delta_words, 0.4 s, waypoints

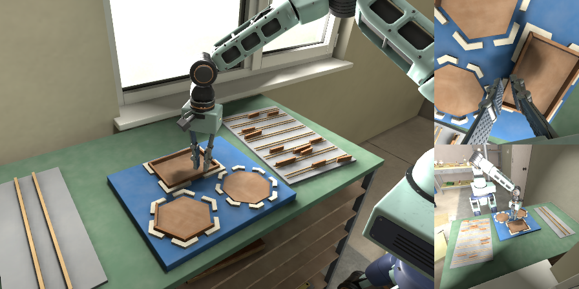R -24 533 710, 0 100 1, -96 0 29, 17. Base. Camera 620, 2 55 83, 100 -4 0

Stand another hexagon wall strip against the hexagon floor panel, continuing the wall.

R right 78 up 1 away 117 cw 16 B500500500
